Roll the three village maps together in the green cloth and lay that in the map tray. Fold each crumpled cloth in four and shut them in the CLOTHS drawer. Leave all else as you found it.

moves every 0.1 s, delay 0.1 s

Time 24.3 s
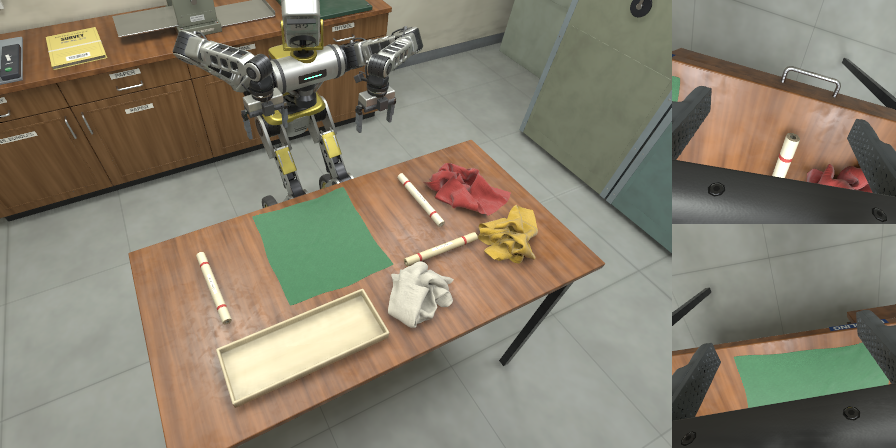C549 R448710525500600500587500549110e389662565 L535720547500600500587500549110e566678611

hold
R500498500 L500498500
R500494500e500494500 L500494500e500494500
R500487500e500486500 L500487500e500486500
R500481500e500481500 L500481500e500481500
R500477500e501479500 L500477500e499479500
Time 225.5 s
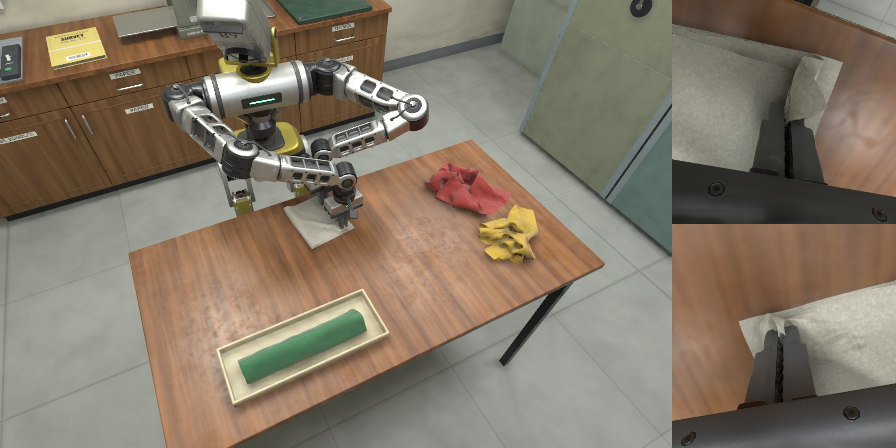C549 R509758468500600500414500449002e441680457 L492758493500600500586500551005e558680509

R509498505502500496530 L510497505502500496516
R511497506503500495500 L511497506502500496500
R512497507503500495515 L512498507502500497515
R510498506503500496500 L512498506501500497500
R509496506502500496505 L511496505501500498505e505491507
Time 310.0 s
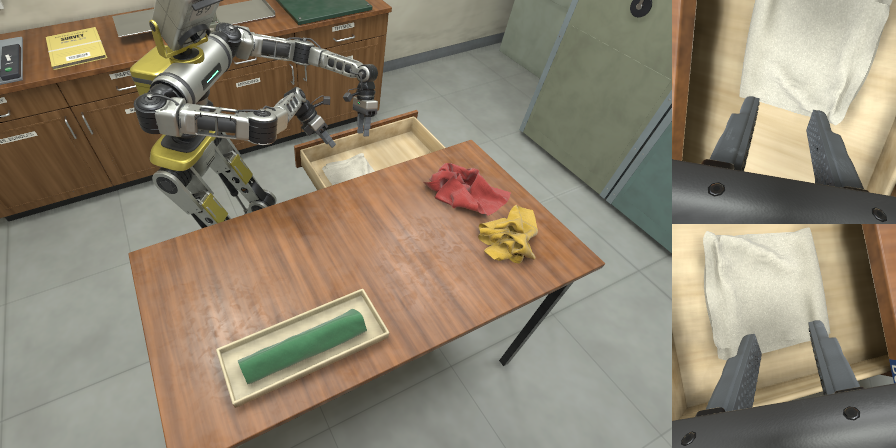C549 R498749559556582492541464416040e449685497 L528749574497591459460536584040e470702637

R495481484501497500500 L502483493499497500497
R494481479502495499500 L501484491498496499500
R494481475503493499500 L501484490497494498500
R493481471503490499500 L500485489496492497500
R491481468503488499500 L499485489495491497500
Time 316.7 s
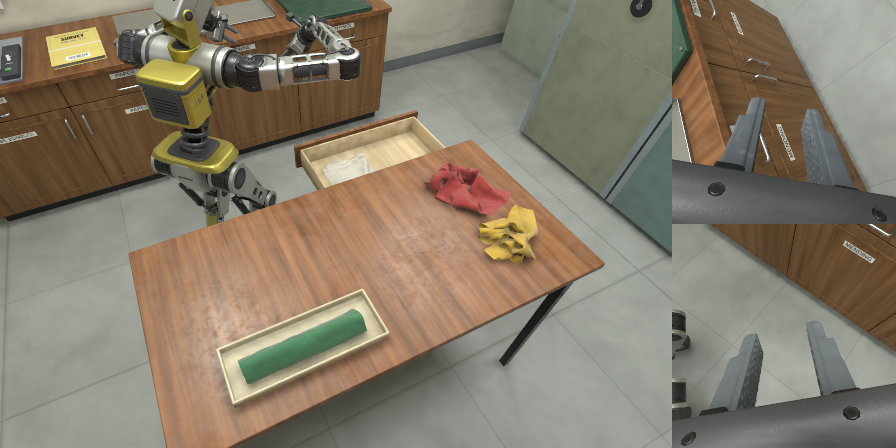C549 R453711655439568541532474591037e512674566 L394720706554566551476571434031e300703652

R501500500 L501500500 B540499471
B547499466
R501500500 B552498462
L501501501 B557498459
B561497456
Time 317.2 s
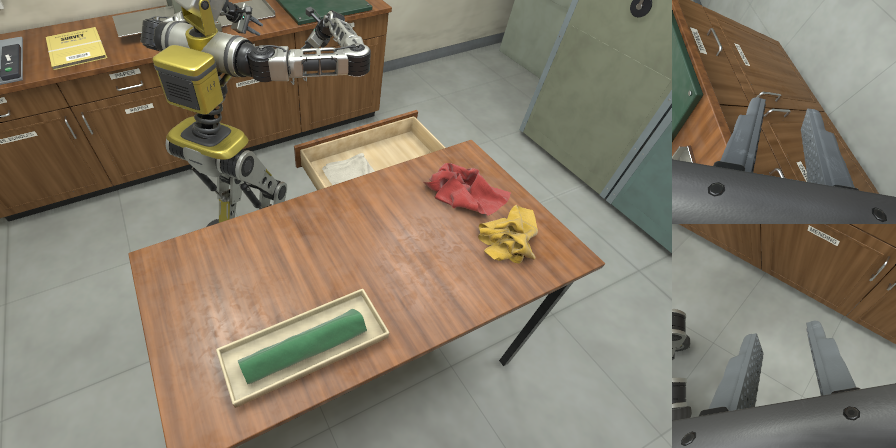C549 R472711668445568548543474587037e520674572 L421720725560567544468571437031e321703683

B564497453
B566497451
B568497450
B570497449
B570497448
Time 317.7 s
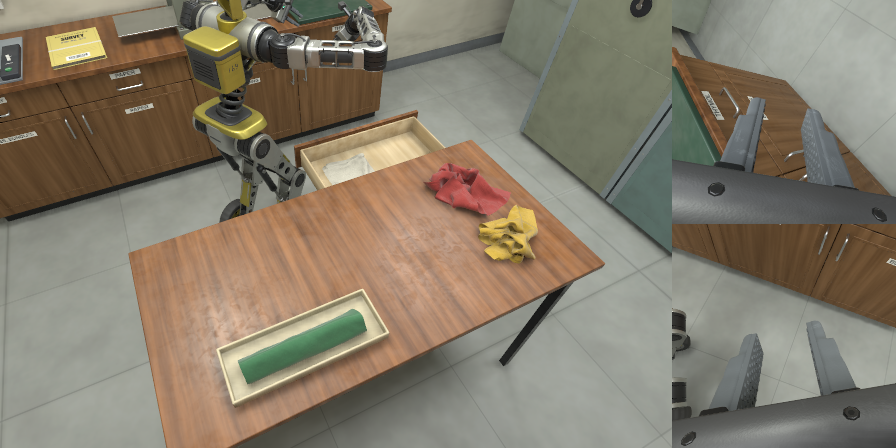C549 R505711682454568557558474577037e535674579 L465720748567567533457571444031e359703725

B570496449
R500500499500501500500 B569496450
B566497452
B563498454
B560498456
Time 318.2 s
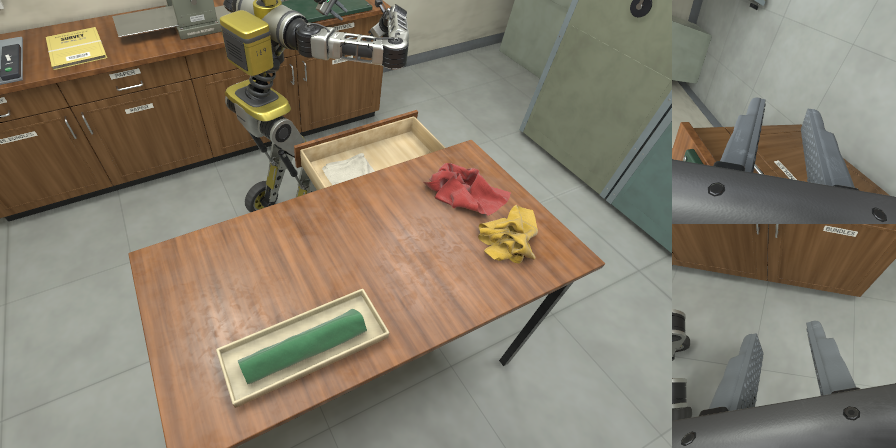C549 R543712690467568565572474564037e552673583 L516720763572567519447571453031e408703760

B556498459
R500500500 B551498463
B545498467
B539499471
B533499476
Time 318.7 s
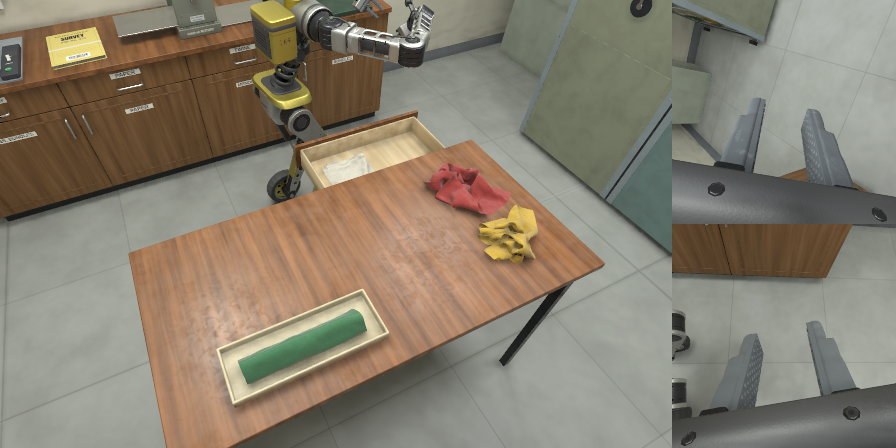C549 R573711692477568569581474552037e565673584 L558720767574567508441571461031e450703781

L499499500 B526500481
B519500486
R499500501500499500500 L498499500 B512500491
hold
hold
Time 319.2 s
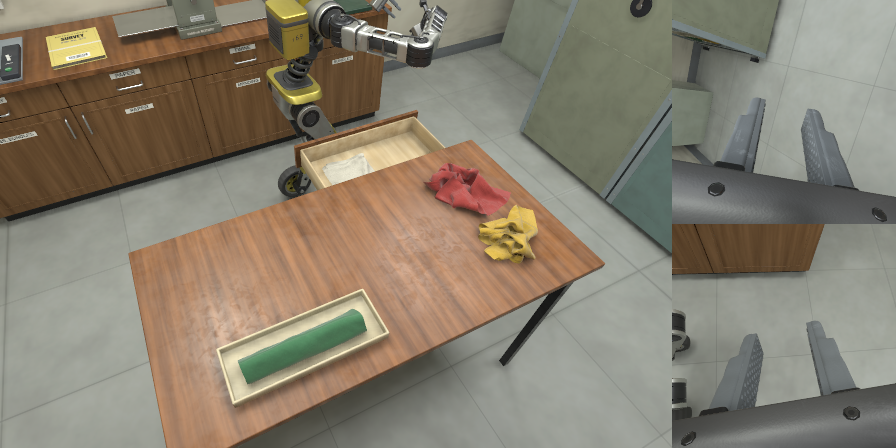C549 R586712691481568571584474547037e571674584 L576720767574567503438571466031e469703789

hold
hold
hold
hold
hold
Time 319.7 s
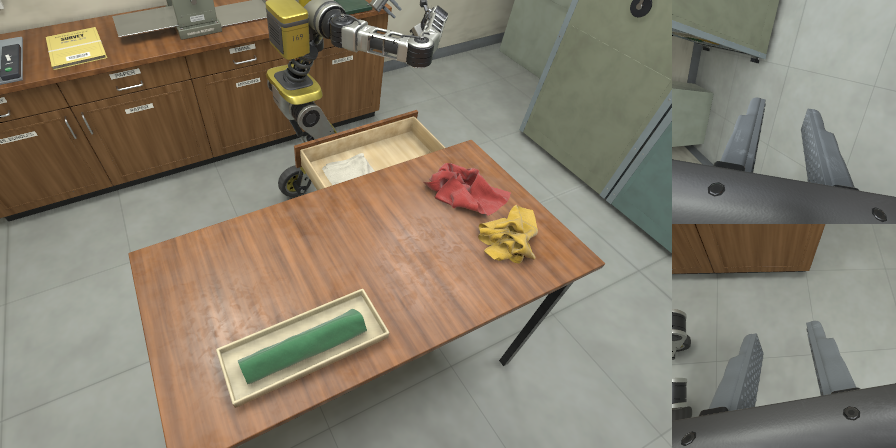C549 R586712691481568571584474548037e571674585 L575720767575567503438571466031e469703789

B501500496
B503500483
B506500466
R501500499 L501500499 B509500451
B511499441
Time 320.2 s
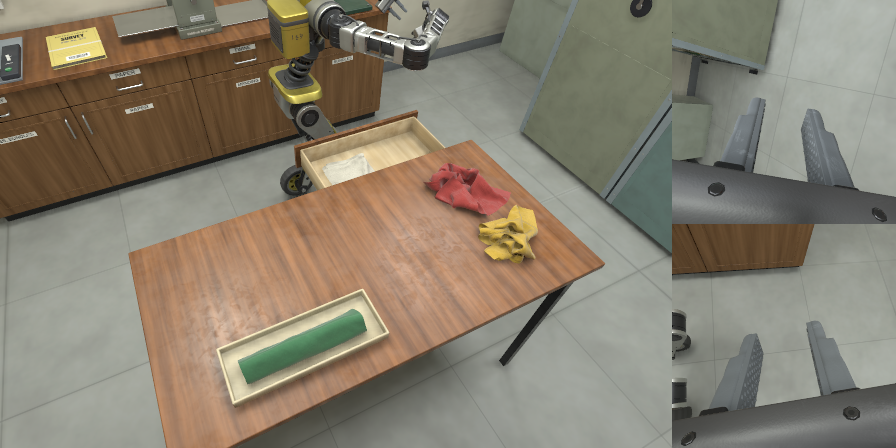C549 R589711684486568572587474541037e568674580 L584720760575566498436571470031e476703789

R500500499 L501500499 B511499437
B511499439
B510500446
B507500459
B504500476
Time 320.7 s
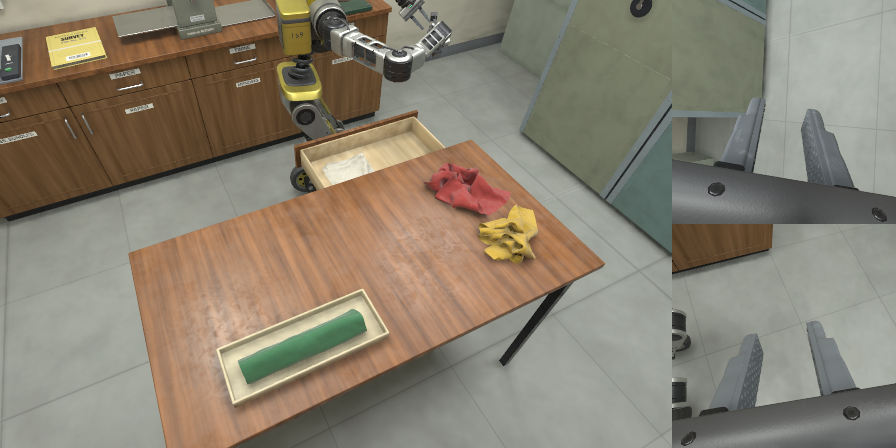C549 R595712659502568573594474521037e551674562 L608720735572567481431571485031e510703787

R499500501 L499499501
R500500502 L499500502 B500500499
B500500499
B501500496
B501500493
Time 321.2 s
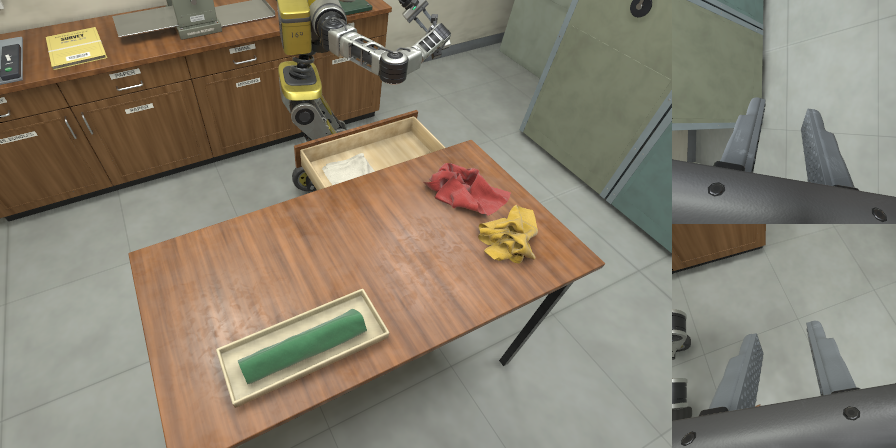C549 R596712656505568573595474518037e548674560 L610720731572567479431571487031e516703786

B501500491
B502500491
B502500490
B502500488
B503500486
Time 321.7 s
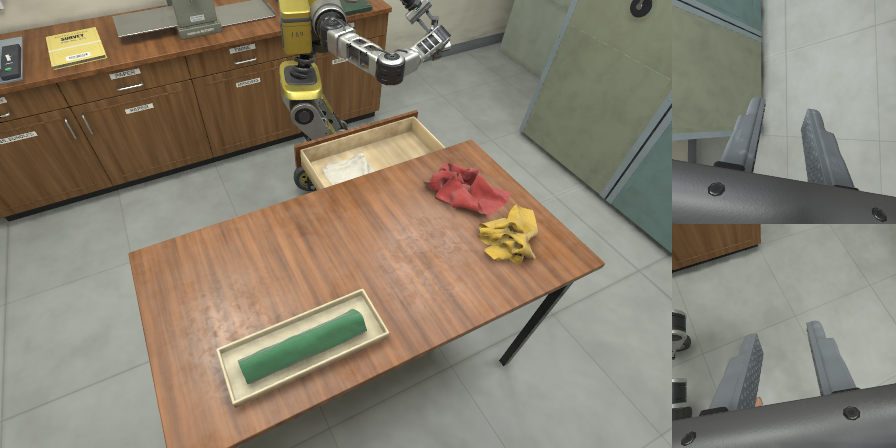C549 R596712652507568573595474515037e545674557 L613720727571567476430571490031e520703785

B503500486
B503500485
B503500484
B503500484
B503500484
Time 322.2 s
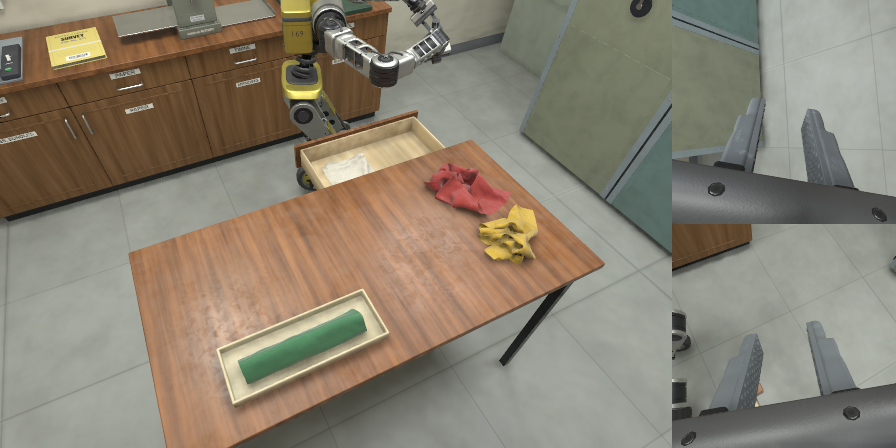C549 R596711645511568572596474509037e540674554 L618720719569567472430571494031e528703782

B503500483
B503500482
B503500483
B503500483
B503500483
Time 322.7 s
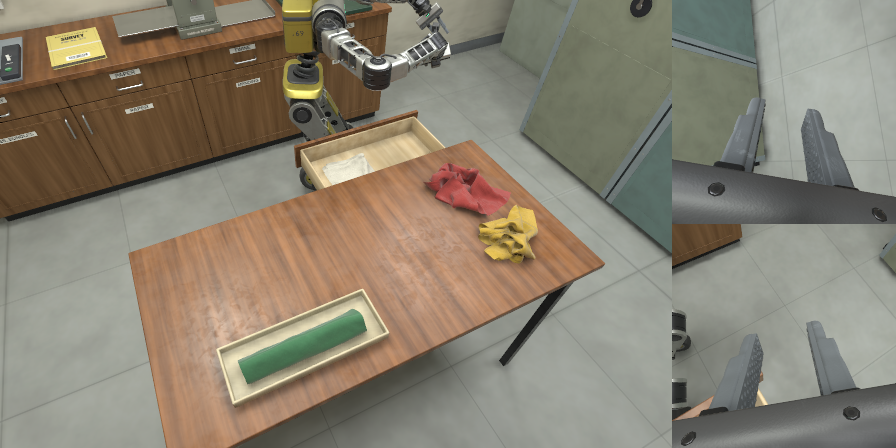C549 R596712638516568571597474503037e534674551 L622720710567567468429571498031e537703779

B503500484
B503499485
B502499486
B502500487
B502501488
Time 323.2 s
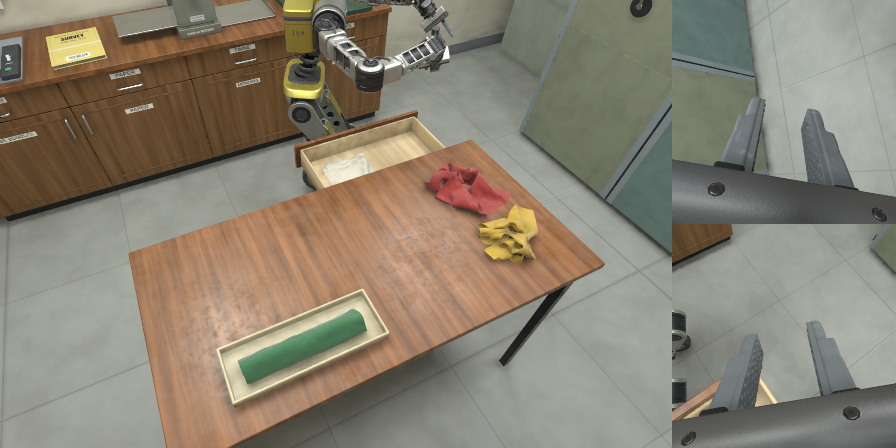C549 R595712631520568570597474497037e528674547 L626720701565567464429571503031e545703775

B502500489
B502500490
B502500491
B501500493
B501500495
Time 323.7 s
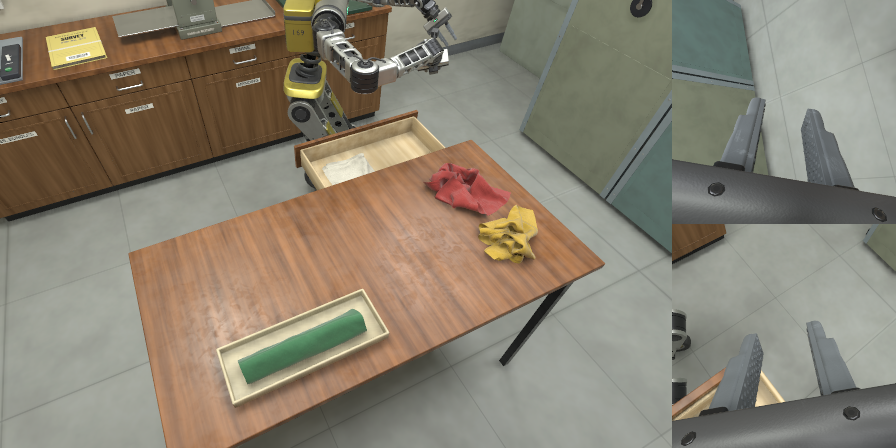C549 R595712627523568569596474493037e524674546 L628720696564567461430571505031e551703773

B501500497
B500500498
hold
hold
B500500499
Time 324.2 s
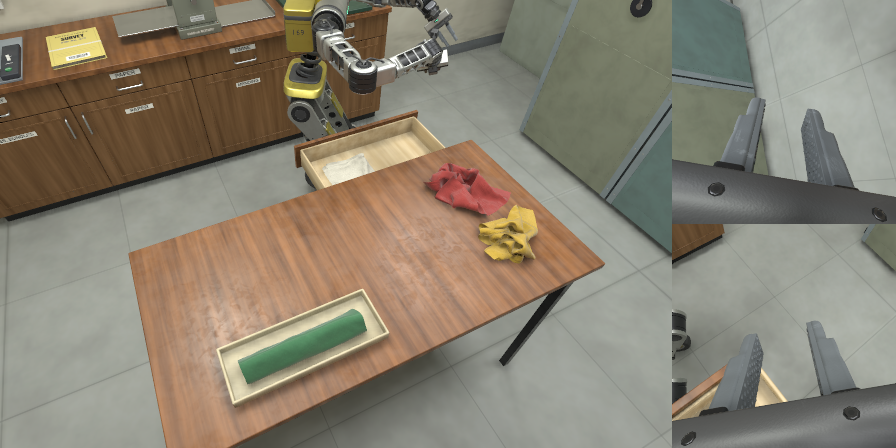C549 R594711626524568569596474493037e523674545 L628720695564567461430571506031e552703772

B501500498
B501500497
B501500497
B500500497
B500500496
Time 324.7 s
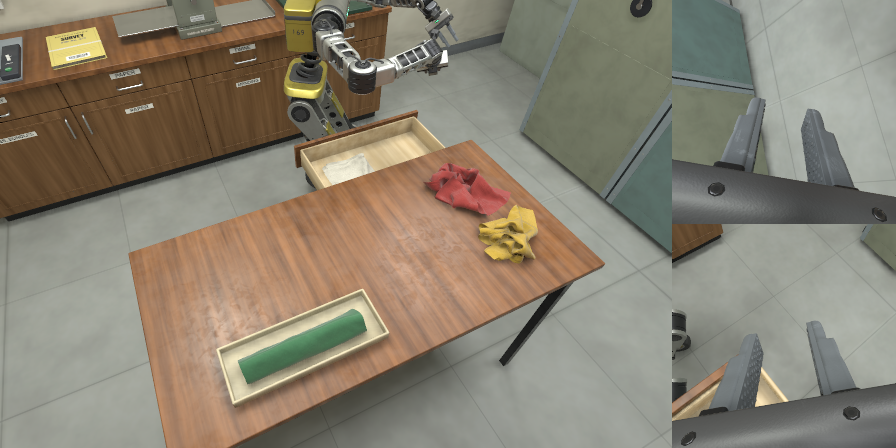C549 R595712625524568569596474492037e522674545 L629720693563567460430571507031e553703771

B501500495
B501500495
B501500495
B501500494
B501500493
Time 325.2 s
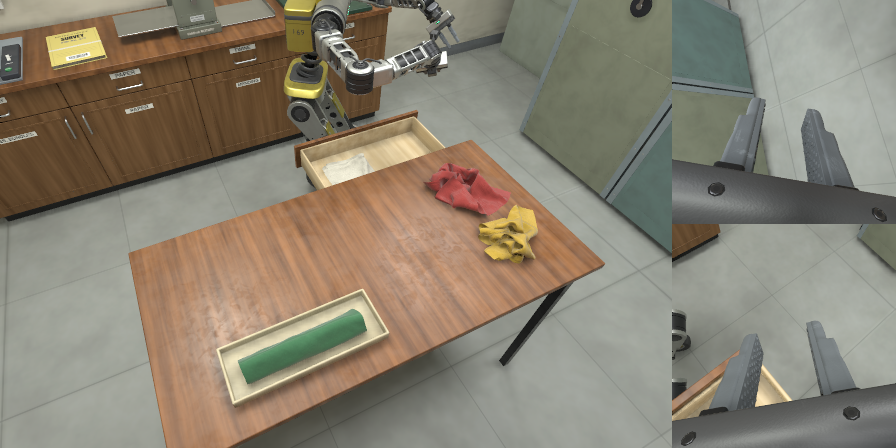C549 R594711623526568568596474490037e520674544 L630720691562567459430571508031e555703770

B501500493
B502500493
B502500493
B501500492
B501500492
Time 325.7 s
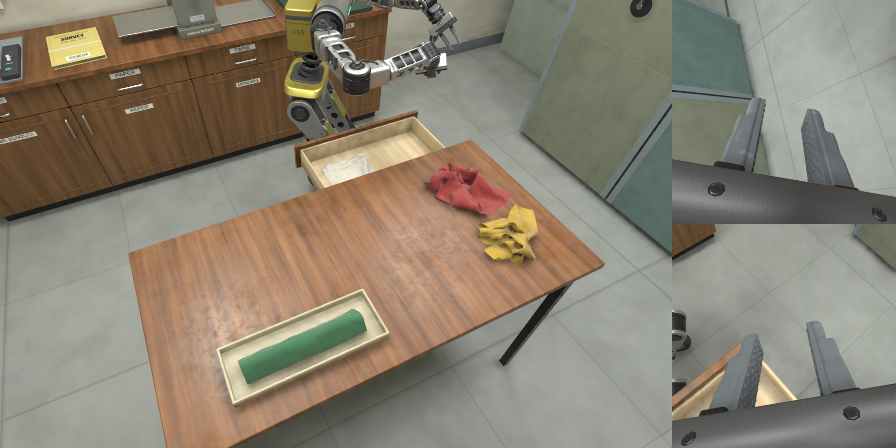C549 R594712619527568568596474487037e518674543 L631720687561567457430571510031e559703768

B501500492
B502500492
B502500491
B502500491
B501500491
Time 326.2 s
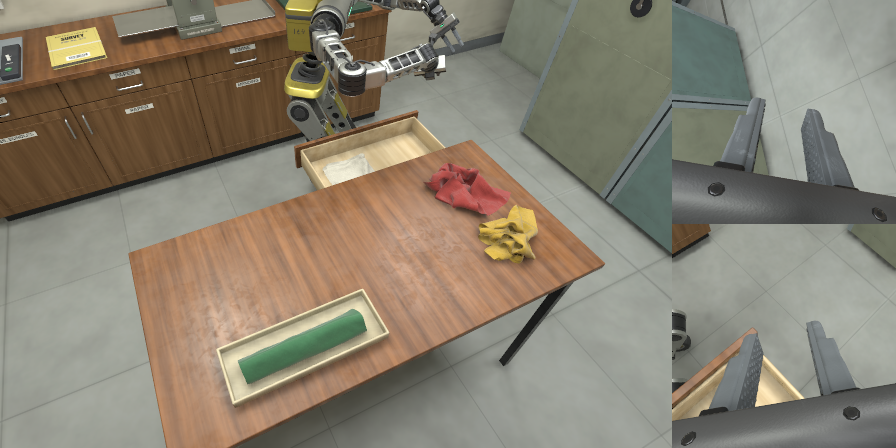C549 R593712616530568567595474484037e515674542 L632720682560567455430571512031e563703766

B501500492
B502500492
B502500491
B502500491
B501500491
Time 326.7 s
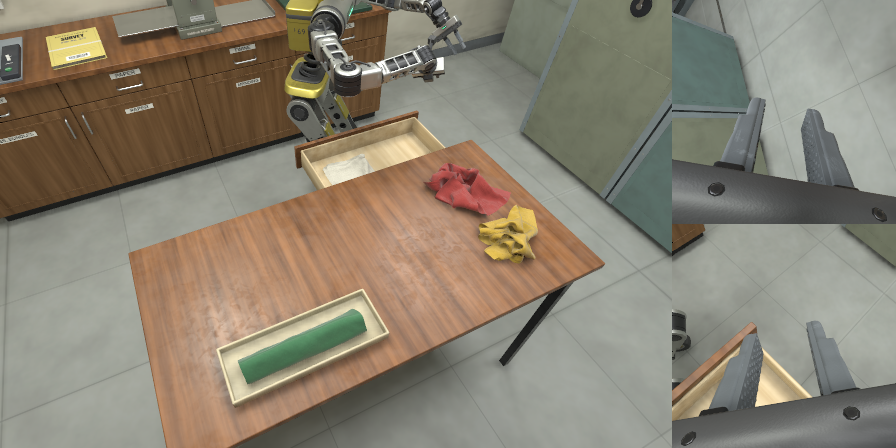C549 R592712612532568566595474481037e511674541 L634720677558567453431571515031e567703763

B501500492
B501500492
B502500492
B502500492
B501500493
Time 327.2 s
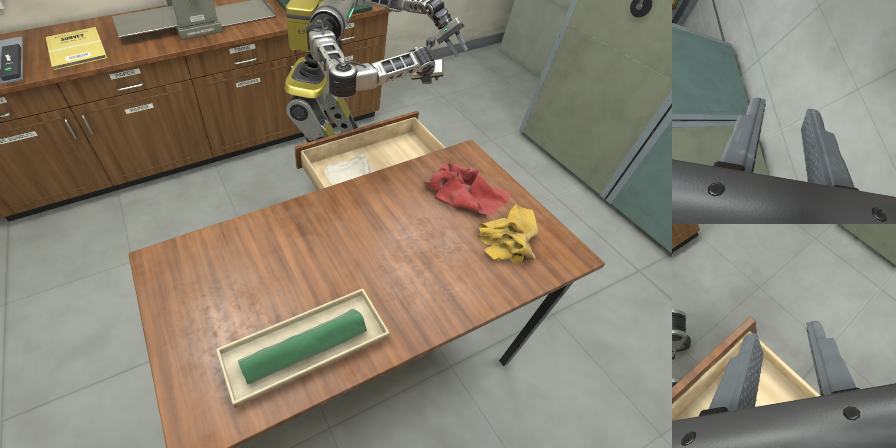C549 R590711609534568565594474478037e508674541 L634720672557567451431571517031e571703760

B501500494
B501500494
B501500494
B501500494
B501500495
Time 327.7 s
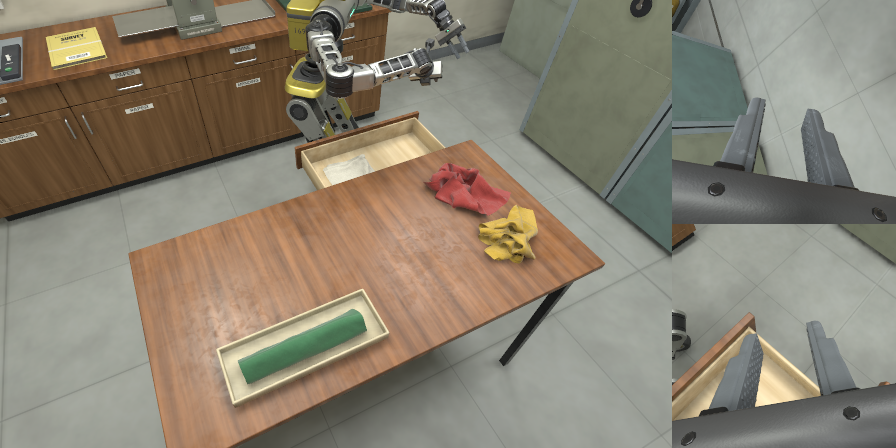C549 R590712606536568564593474476037e505674540 L635720668556567450432571518031e573703758

B501500495
B501500496
B501500496
hold
B500500498
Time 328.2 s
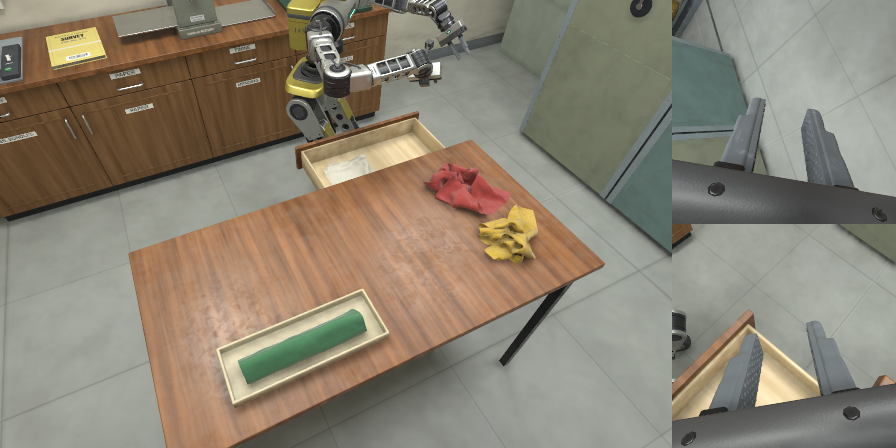C549 R589712604537568563593474474037e503674540 L635720666555567449432571520031e575703756

B500500498
hold
hold
B500500499
B501500498
B501500496
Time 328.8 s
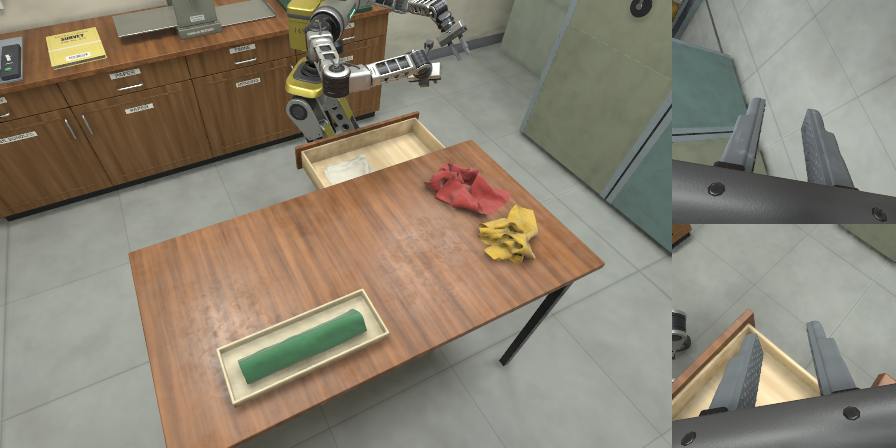C549 R589712604537568563593474474037e503674539 L635720665554567449432571520031e576703756

B501500494
B501500491
B502500490
B502500488
B502500487
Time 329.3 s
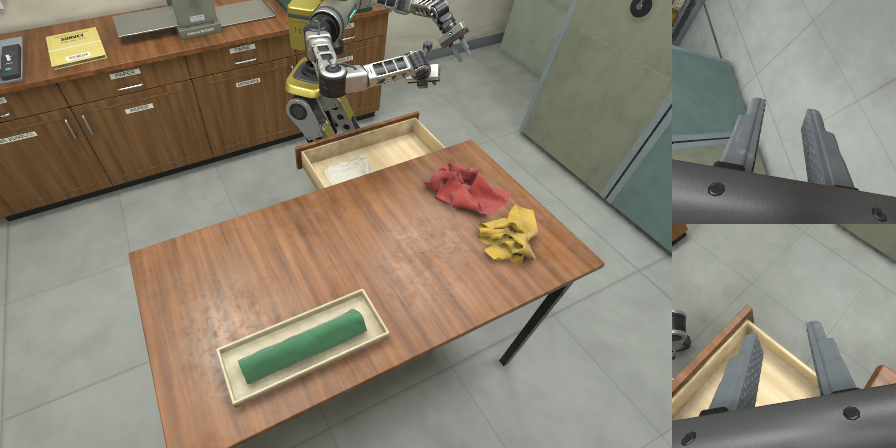C549 R588711601539568562592474471037e500674539 L636720661553567447433571522031e579703753

B503500486
B503500485
B503500483
B503500483
B503499483
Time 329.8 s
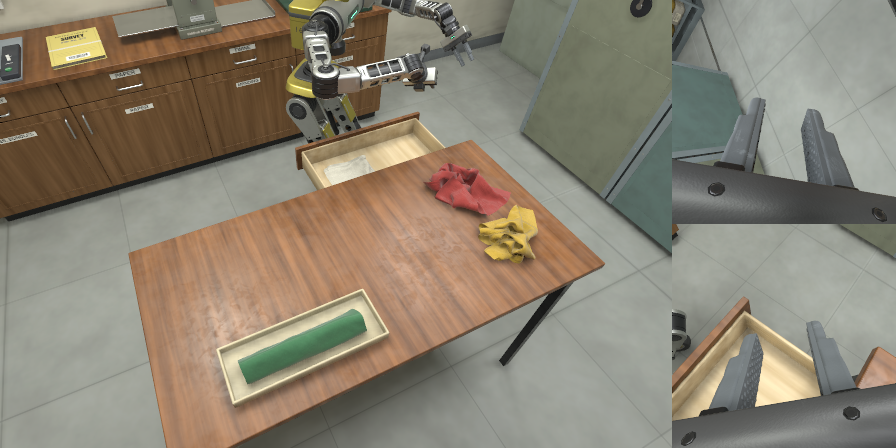C549 R585712595542568560590474466037e494674538 L637720652550567445434571525031e585703748

B503499484
B503500484
B503501484
B503500485
B502500486
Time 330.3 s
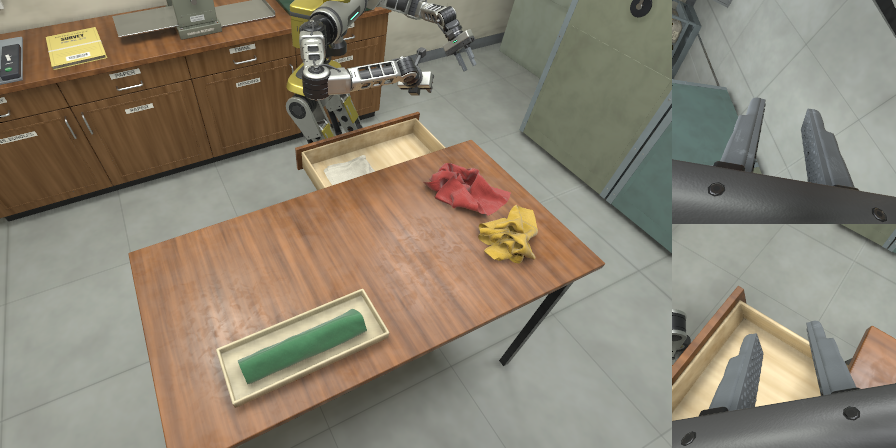C549 R582712589546568557588474460037e487674538 L637720642546567442436571530031e592703741

B502500488
B502500490
B502500491
B501500493
B501500495
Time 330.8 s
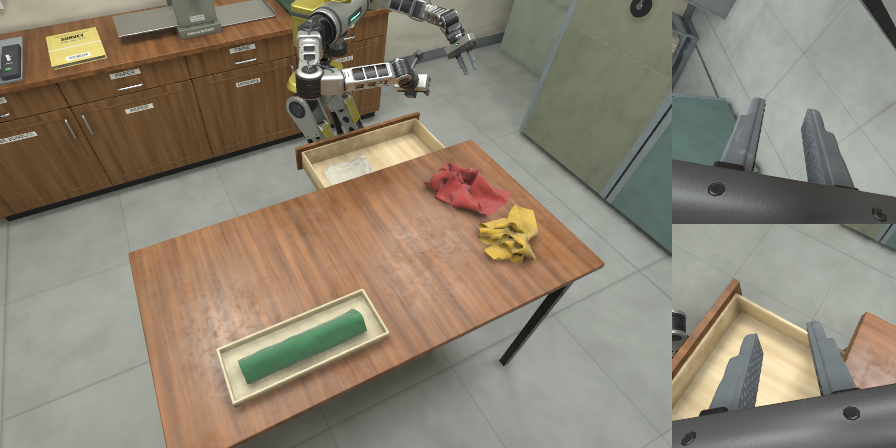C549 R579712584548568555586474456037e482674538 L637720635544567440437571532031e596703736

hold
B500500497
B501500490
B504500478
R500500499 L500500499 B507500465
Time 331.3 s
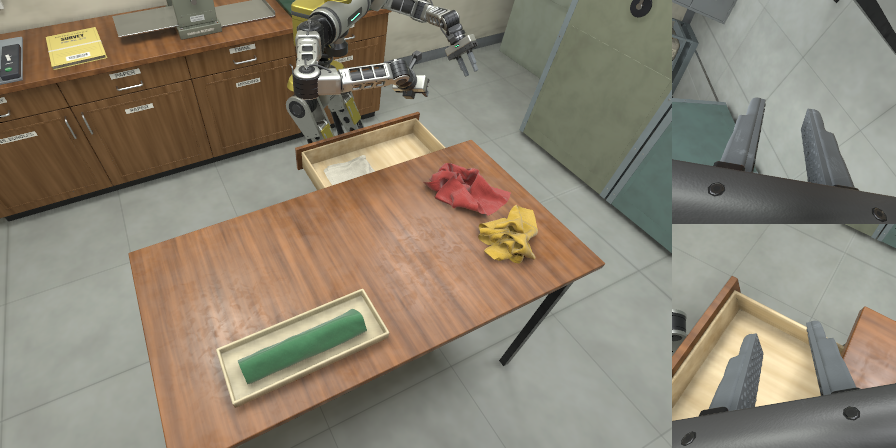C549 R578711582549568554585474454037e480674538 L636720632542566438438571534031e598703734

L500500498 B509499453
R499500499 B510499443
B511499436
B513500430
L500500500 B513500427
